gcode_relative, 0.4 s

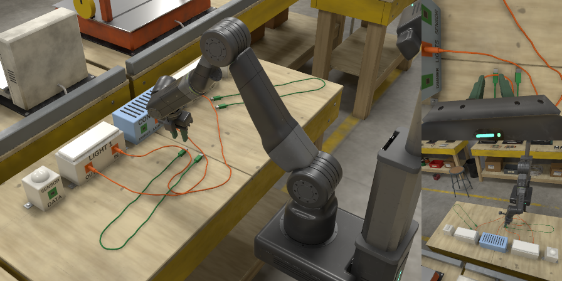R 604 -77 931, 4 -26 -97, -99 -16 0, 30. Base. Camera -352 974 1987, 49 -63 -61, -80 -60 -2

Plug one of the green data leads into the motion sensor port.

G91 G1 X-8.7 Y17.3 Z-13.9 A0.2 B0.2 C-6.6 S30.4
